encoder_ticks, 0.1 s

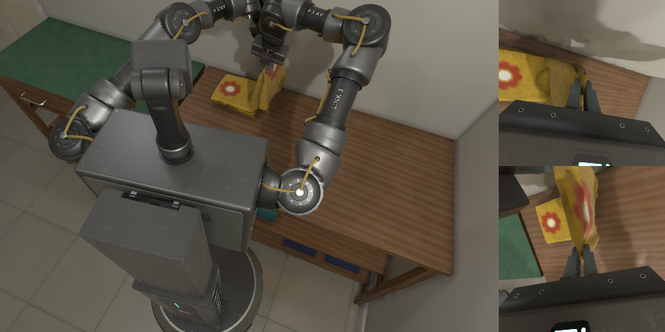R joints 122 16 -107 95 -70 17 -1, 576 -96 263, 24 11 -97, -12 -98 -14, 8. L joints 113 -17 -134 36 -34 49 -9, 712 -108 263, 24 -40 -89, -12 -92 38, 8. Torso joints 698. Base. Camera -260 -200 942, 53 8 -84, 22 -97 4
3437,2230,826,3133,1257,2247,2042,8,3336,1849,526,2454,1658,2609,1943,8,698,0,0,2048

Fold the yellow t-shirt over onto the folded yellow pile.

3437,2230,826,3134,1257,2247,2042,8,3336,1849,526,2455,1658,2609,1944,8,698,0,0,2048
